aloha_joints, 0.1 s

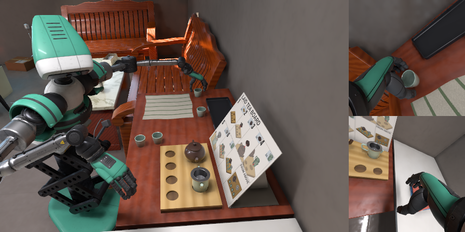R joints 67 87 -35 117 74 -78 43, 513 -380 183, 0 5 -100, 97 -22 -1, 74, tips 15 2 125, 21 91 126, 4 91 125, -12 92 121, -27 93 108. L joints 82 72 -65 63 77 -53 8, 616 592 48, 0 0 -100, -96 -29 0, 71, tips 15 -4 124, 21 -89 125, 4 -90 125, -12 -91 122, -27 -89 109. Torso joints 152. Base. Camera 833 -862 803, -22 81 -55, 97 23 -4
[1.429, 1.252, -1.133, 1.105, 1.344, -0.932, 0.148, 0.73, 0.015, -0.004, 0.124, 0.021, -0.089, 0.125, 0.004, -0.090, 0.125, -0.012, -0.091, 0.122, -0.027, -0.089, 0.109, 1.176, 1.512, -0.608, 2.037, 1.289, -1.365, 0.748, 0.77, 0.015, 0.002, 0.125, 0.021, 0.091, 0.126, 0.004, 0.091, 0.125, -0.012, 0.092, 0.121, -0.027, 0.093, 0.108, 0.152, 0.000, 0.000, 0.000]

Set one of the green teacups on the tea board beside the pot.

[1.442, 1.252, -1.193, 1.097, 1.369, -0.892, 0.151, 0.65, 0.015, -0.008, 0.124, 0.021, -0.085, 0.125, 0.004, -0.086, 0.125, -0.012, -0.086, 0.122, -0.027, -0.086, 0.109, 1.173, 1.514, -0.611, 2.038, 1.288, -1.360, 0.750, 0.76, 0.015, 0.002, 0.125, 0.021, 0.091, 0.126, 0.004, 0.092, 0.125, -0.012, 0.091, 0.121, -0.027, 0.093, 0.108, 0.153, 0.000, 0.000, 0.000]
